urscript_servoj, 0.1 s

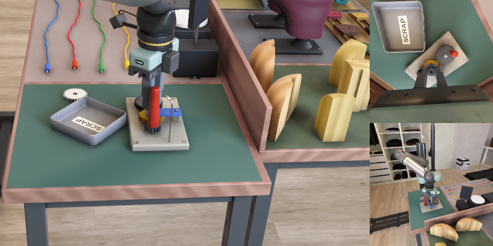R joints 55 61 73 102 -64 70 -106, 556 -71 63, 0 0 -100, 59 81 0, 21. Torso joints 453. Camera 426 -1066 642, 17 83 -53, 99 -15 8
servoj([0.9542, 1.0688, 1.2748, 1.7823, -1.1144, 1.2131, -1.8479])
rq_move(207)
set_torso([0.453])

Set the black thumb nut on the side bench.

servoj([0.9519, 1.0475, 1.2880, 1.7643, -1.0854, 1.2320, -1.8381])
rq_move(255)
